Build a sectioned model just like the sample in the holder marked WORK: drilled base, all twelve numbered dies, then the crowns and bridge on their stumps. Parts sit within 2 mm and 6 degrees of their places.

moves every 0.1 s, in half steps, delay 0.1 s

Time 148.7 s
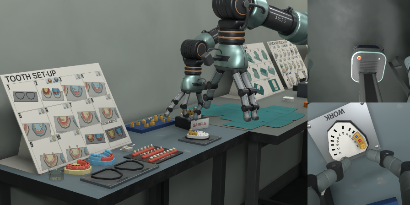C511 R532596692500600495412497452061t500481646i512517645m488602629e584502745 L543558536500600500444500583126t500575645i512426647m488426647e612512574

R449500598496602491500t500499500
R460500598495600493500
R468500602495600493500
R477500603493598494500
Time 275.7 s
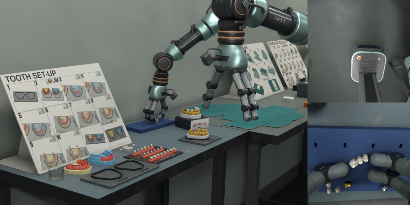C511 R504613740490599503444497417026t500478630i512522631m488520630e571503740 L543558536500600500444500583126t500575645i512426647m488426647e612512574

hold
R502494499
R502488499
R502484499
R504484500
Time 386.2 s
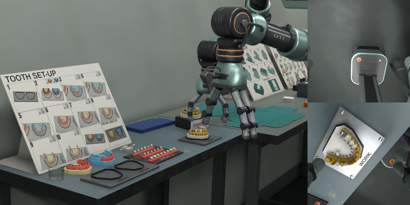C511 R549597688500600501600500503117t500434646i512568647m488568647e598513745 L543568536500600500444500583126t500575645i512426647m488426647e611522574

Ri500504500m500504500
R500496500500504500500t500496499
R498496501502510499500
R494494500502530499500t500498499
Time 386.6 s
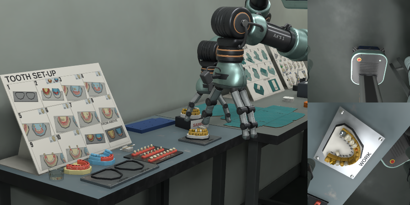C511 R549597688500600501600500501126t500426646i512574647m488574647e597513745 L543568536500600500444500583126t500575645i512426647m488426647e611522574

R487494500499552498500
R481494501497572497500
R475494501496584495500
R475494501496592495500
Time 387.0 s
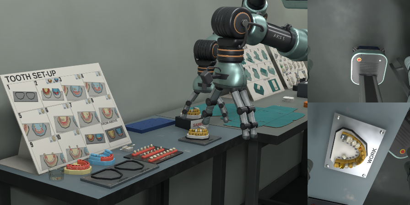C511 R546596688503600500592497460126t500425645i512574647m488574647e591511747 L543568536500600500444500583126t500575645i512426647m488426647e611522574

R475496501496592495500
R475498501495594498500
R475498501495594498500
R477498500495594498500
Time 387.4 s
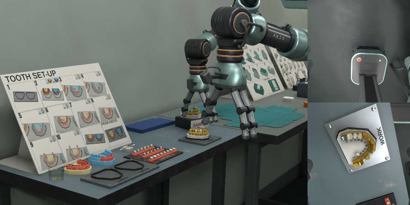C511 R540596689504600494547493412126t500425645i512574647m488574647e584507749 L543568536500600500444500583126t500575645i512426647m488426647e611522574

R477498500494592500500
R477500500494592502500
R477500500494592502500
R477498500493594503500
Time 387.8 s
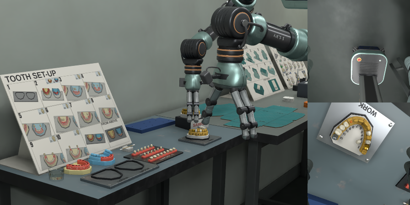C511 R534596689498599489481489402126t500425645i512574647m488574647e581505750 L543568536500600500444500583126t500575645i512426647m488426647e612522574

R478498500493594505500
R478500500496592506500
R478502498496594506500
R478502498498592505500
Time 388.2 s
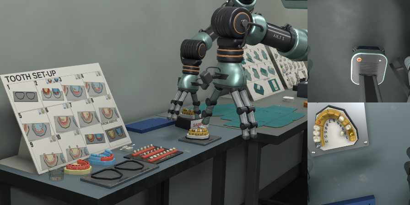C511 R528597689488599490424484437126t500425645i512574647m488574647e583507749 L543568536500600500444500583126t500575645i512426647m488426647e612522574

R476504498498592507500
R478504500498582507500
R485504499500570504500
R491504499501548504500
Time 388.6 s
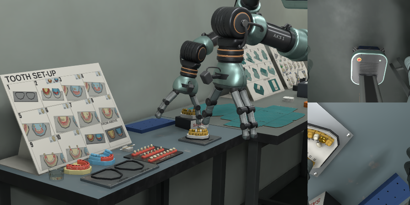C511 R523598689480598499402480494126t500425645i512574647m488574647e587515743 L543568536500600500444500583126t500575645i512426647m488426647e612522574

R496504500501526502500
hold
R502498499
hold
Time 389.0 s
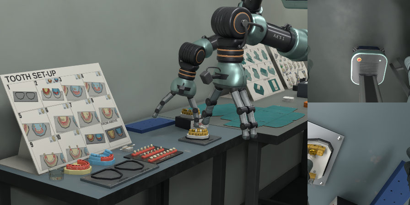C511 R522599689480598503403480511126t500425645i512574647m488574647e588517741 L543568536500600500444500583126t500575645i512426647m488426647e611522574

hold
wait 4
R504504499
R504510499
R502514499
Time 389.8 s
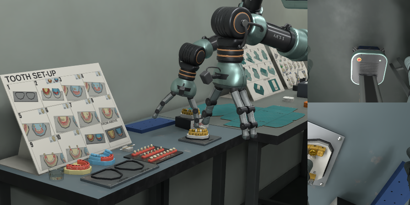C511 R522600688480598502403480511126t500425645i512574647m488574647e589518740 L543568536500600500444500583126t500575645i512426647m488426647e611522574

R503512501
R503510501
R502508499
R502504499
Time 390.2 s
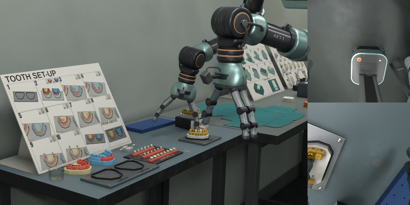C511 R522603688480598502403480511126t500425645i512574647m488574647e590520738 L543568536500600500444500583126t500575645i512426647m488426647e611522574

R503500501501502502500
R501500504501504502500
R503500507500506500500
R501500515500514500500t500500501
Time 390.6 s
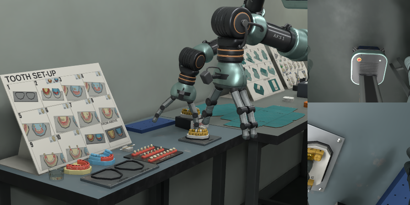C511 R522603689480598503403479513126t500425645i512574647m488574647e590520738 L543568536500600500444500583126t500575645i512426647m488426647e611522574

R501500521501524502500
R504498526501532502500t500501501
R506498528501536502500
R509500529501538502500t500503501
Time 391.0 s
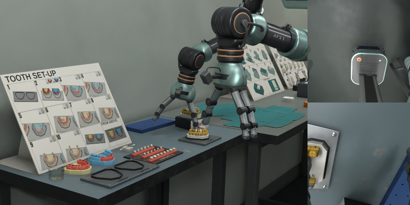C511 R522603694481598507408479534126t500424645i512574647m488574647e588518740 L543568536500600500444500583126t500575645i512426647m488426647e611522574

R508500527501538502500
R512498526500540500500
R513498523500538500500t500499500
R515496522501538502500t500499499
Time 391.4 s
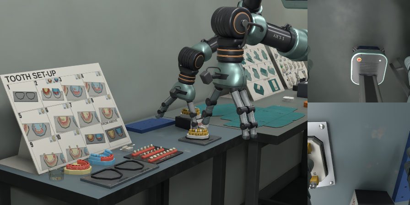C511 R524603700484598513421479558126t500426646i512574647m488574647e588515743 L543568536500600500444500583126t500575645i512426647m488426647e611522574

R516496520501538502500
R516498515500536500500
R516498513500532500500
R512498510500520500500
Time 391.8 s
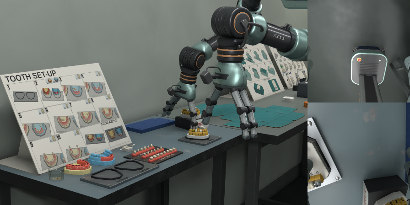C511 R527603704487598517439479577126t500425645i512574647m488574647e587514744 L543568536500600500444500583126t500575645i512426647m488426647e611522574

R508496505500510500500
R504492500
R502488499500502500500
R502484499
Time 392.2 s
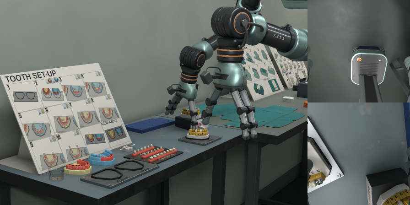C511 R528602704488598517443479580126t500425645i512574647m488574647e587513745 L543568536500600500444500583126t500575645i512426647m488426647e611522574

R502482499
R502482499
R504486500
hold
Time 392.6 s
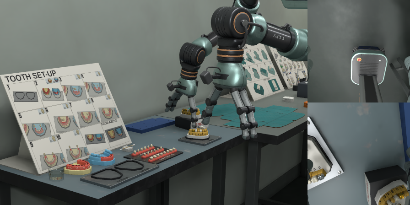C511 R528599704488598517443479580126t500425645i512574647m488574647e585510747 L543568536500600500444500583126t500575645i512426647m488426647e611522574

R502494499
hold
hold
R497498493500486500500
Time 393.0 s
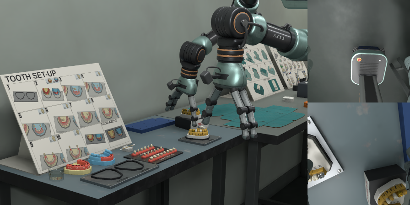C511 R528599704488598517443479580126t500425645i512574647m488574647e584509748 L543568536500600500444500583126t500575645i512426647m488426647e612522574

R493500486500472500500
R492500479500464500500
R493498477500462500500
R495498474500460500500
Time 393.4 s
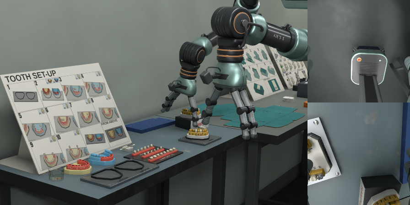C511 R525599700485598514426479564126t500425645i512574647m488574647e586512746 L543568536500600500444500583126t500575645i512426647m488426647e612522574

R496500472501460502500
R498500471501462502500
R500502470500460500500
R498504473500462500500
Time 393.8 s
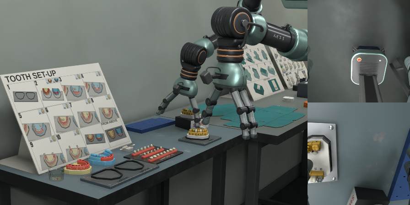C511 R524599694481598509411479540126t500425645i512574647m488574647e588516742 L543568536500600500444500583126t500575645i512426647m488426647e612522574

R498506477500466500500
R501508485498480501500
R502512495
R502514499500498500500
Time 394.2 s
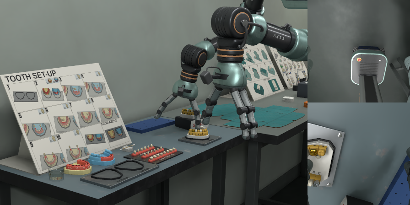C511 R524602691480598505405479525126t500425645i512574647m488574647e590518740 L543568536500600500444500583126t500575645i512426647m488426647e611522574

R503512501
R503508501
R502506499
R500502500
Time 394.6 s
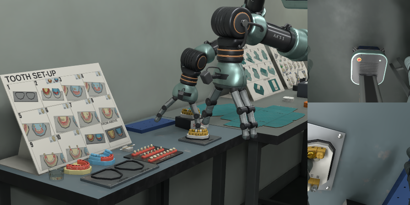C511 R524604691480598505405479524126t500425645i512574647m488574647e591520738 L543568536500600500444500583126t500575645i512426647m488426647e611522574

R498500501
R496498501
R496498501
R494498502
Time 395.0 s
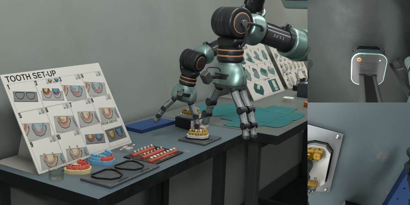C511 R522605691480598505405479524126t500425645i512574647m488574647e590520738 L543568536500600500444500583126t500575645i512426647m488426647e611522574

R494498502
R494496502
R495496504
R495498504
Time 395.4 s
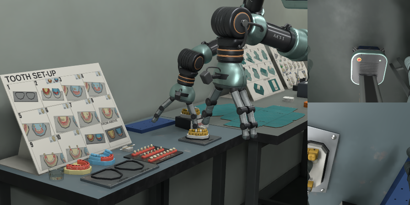C511 R521604692480598505405479524126t500425645i512574647m488574647e589520738 L543568536500600500444500583126t500575645i512426647m488426647e611522574

R497498503
hold
hold
hold
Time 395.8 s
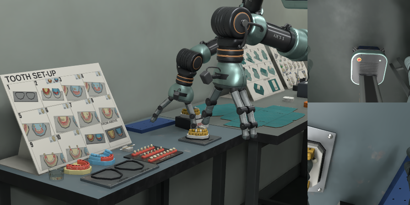C511 R520604692480598505405479524126t500425645i512574647m488574647e588519738 L543568536500600500444500583126t500575645i512426647m488426647e611522574

R502498499
R500498500
hold
R500498500
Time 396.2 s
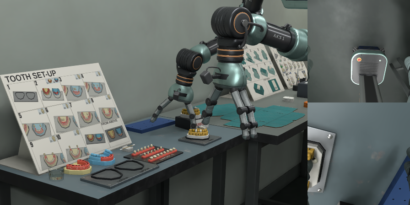C511 R520604692480598505405479524126t500425645i512574647m488574647e588519738 L543568536500600500444500583126t500575645i512426647m488426647e611522574

hold
R503496501
R504492500
R506488500
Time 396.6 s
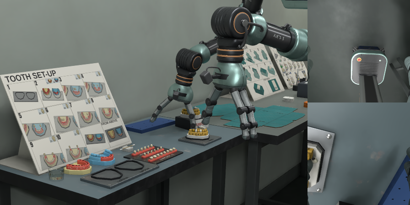C511 R520604693480598505405479524126t500425645i512574647m488574647e588519739 L543568536500600500444500583126t500575645i512426647m488426647e611522574

R506480500
R505474502
R504470500
R504472500
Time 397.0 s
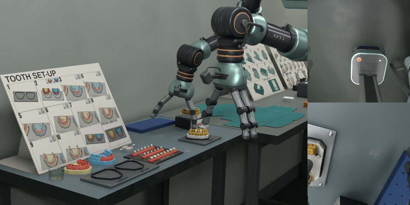C511 R520599693480598505405479524126t500425645i512574647m488574647e586516742 L543568536500600500444500583126t500575645i512426647m488426647e611522574

R502482499
hold
hold
hold
R504496500t500505500i500496499m500496499
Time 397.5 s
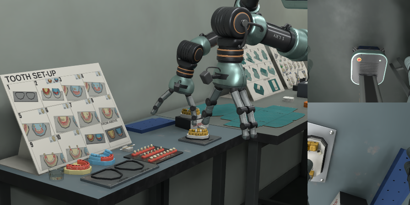C511 R520597693480598505405479524126t500425645i512574647m488574647e585514743 L543568536500600500444500583126t500575645i512426647m488426647e611522574

R506496500t500513500i500488499m500488499
R506496500497502499500t500512500m500489499
R508496499497502497500t500510500i500489500m500489500
R510496498496502495500t500507500i500488500m500488500
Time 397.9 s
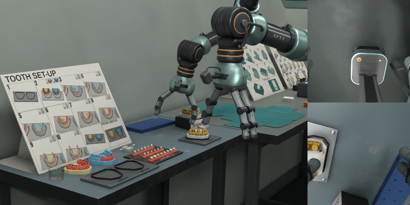C511 R521597693481598504405480525106t500438646i512561646m488561647e584513745 L543568536500600500444500583126t500575645i512426647m488426647e611522574

R512496498494502496500t500505500i500487500m500488500
R512498498493502494500t500505500i500488500m500489500
R514498497493502494500t500506500i500488496m500488497
R516498496493502494500t500507500i500488491m500488492
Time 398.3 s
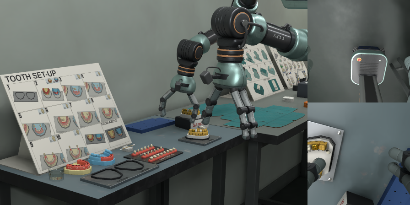C511 R523597692485599500405486528084t500445646i512545646m488546646e583510746 L543568536500600500444500583126t500575645i512426647m488426647e611522574

R518498497491502493500t500508500i500487485m500487487
R518500497491502493500t500509497i500488488m500488487
R518500497491502493500t500510494i500489493m500490492
R518500497491502493500t500509490i500490497m500490496
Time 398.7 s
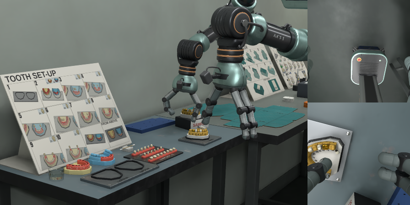C511 R527597691490599494405492530056t500457643i512529631m488530632e581507749 L543568536500600500444500583126t500575645i512426647m488426647e612522574

R518500497491502493500t500512487i500488499m500490499
R518500496490502491500t500511490i500488500m500487500
R518500497492502490500t500509494i500490500m500488500
R516500498493502492500t500506498i500495500m500495500
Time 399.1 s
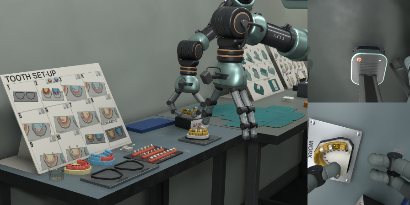C511 R530598691497599488405501531029t500470630i512516631m488517631e580504751 L543568536500600500444500583126t500575645i512426647m488426647e612522574

R516502496493502494500t500505500i500497500m500496500
R514502497494502496500t500507500m500498500
R514502497494502496500t500513500
R512500498494502496500t500506498i500496499m500496498
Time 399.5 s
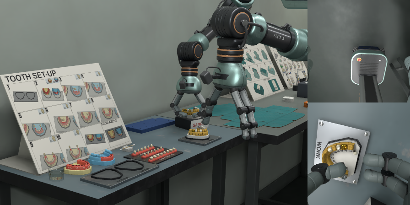C511 R533599690500599483406506533017t500479630i512513631m488513631e580503752 L543568536500600500444500583126t500575645i512426647m488426647e612522574

R508500499t500503500i500499500m500499500
R506502500497500499500t500501499i500499499m500499499
Rt500506498i500496498m500496498
R504500500499500498500t500501500i500501500m500501500
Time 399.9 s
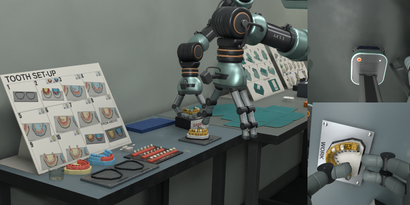C511 R534599690502598481406508533009t500484628i512511630m488511630e580502752 L543568536500600500444500583126t500575645i512426647m488426647e612522574

R504500499t500504499i500498499m500498499
R502500499t500501501i500503501m500503501
R502502499t500501501i500502501
R503504501
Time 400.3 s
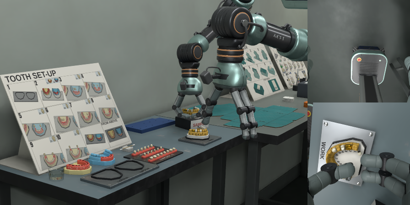C511 R534600690502598481406509533008t500487629i512511630m488511630e580503751 L543568536500600500444500583126t500575645i512426647m488426647e612522574

R504504499
R504504499
R502506499
R503506501
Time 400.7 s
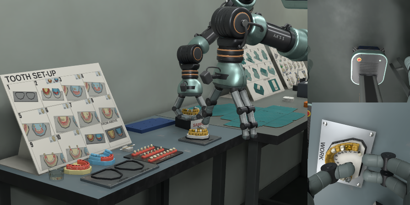C511 R534601690502598481406509533009t500486629i512512630m488512630e582505750 L543568536500600500444500583126t500575645i512426647m488426647e612522574

R502506499
R502506499
R502508499
R503508501
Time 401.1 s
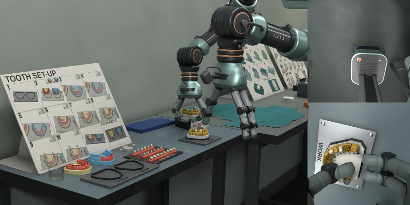C511 R534603690502598481406509533009t500486629i512512630m488512630e583507749 L543568536500600500444500583126t500575645i512426647m488426647e612522574

R504510499
R504510499
R502508499
R503508501
